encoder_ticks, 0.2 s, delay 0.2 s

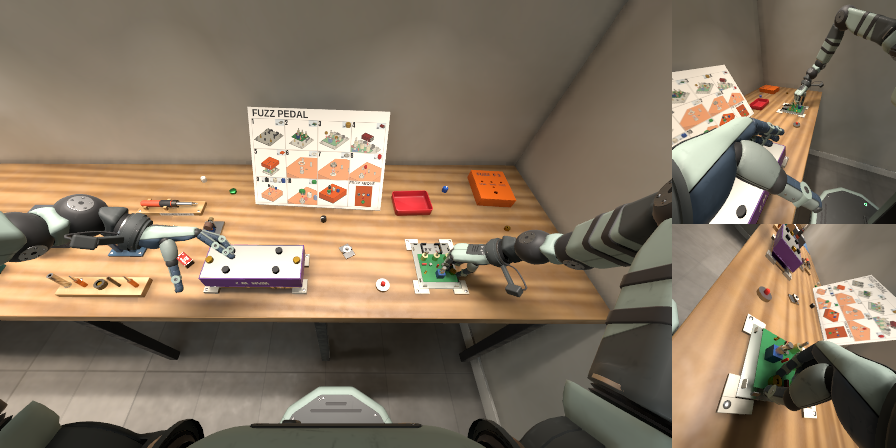R joints 123 32 -18 99 -38 -18 -84, 455 -315 31, 1 0 -100, 50 87 0, 8, tips 14 26 105, 13 54 106, 6 38 59, -8 35 52. L joints 154 43 -19 111 -39 -58 -35, 354 239 225, -56 -51 -66, -67 75 -1, 81, tips 13 10 103, 18 -89 104, 3 -89 105, -11 -90 102. Torso joints 738. Base. Head 0 52. Camera 130 0 644, 62 0 -78, 0 -100 0
3452,2413,1842,3178,1612,1842,1091,8,14,26,105,13,54,106,6,38,59,-8,35,52,3805,2539,1827,3316,1610,1392,1651,81,13,10,103,18,-89,104,3,-89,105,-11,-90,102,738,0,0,2048,2048,2634

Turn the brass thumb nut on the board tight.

3452,2413,1842,3178,1612,1843,1091,5,1,28,105,25,52,106,6,38,59,-8,35,52,3805,2539,1827,3315,1609,1392,1651,81,13,10,103,18,-89,104,3,-89,105,-11,-90,102,738,0,0,2048,2047,2634
